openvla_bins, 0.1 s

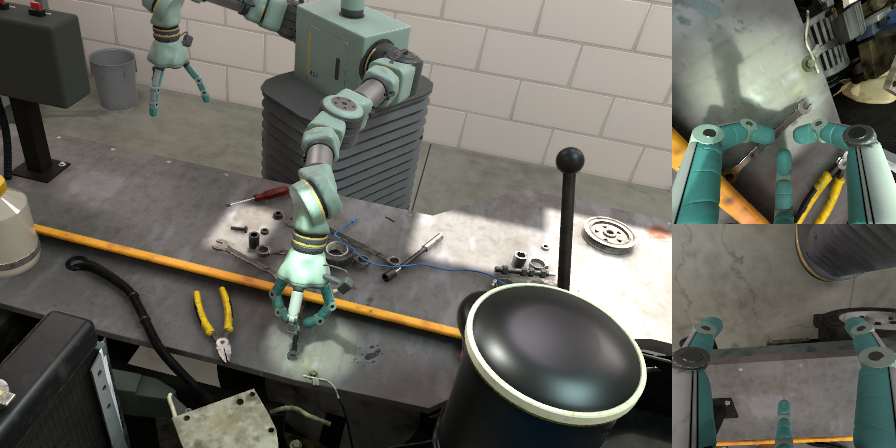R -405 -312 1487, -9 79 60, 65 50 -57, 142, tips 0 -82 147, 71 41 147, -71 41 147. L -71 184 1070, -16 95 27, -14 25 -96, 23, tips 0 19 132, 17 -10 132, -16 -10 132. Camera 796, 9 -80 -60

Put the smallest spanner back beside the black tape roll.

128 128 128 128 128 128 255 128 128 128 128 128 128 128 128 128 128 130 131 130 125 123 41 128 128 128 128 128 128 128 128 128
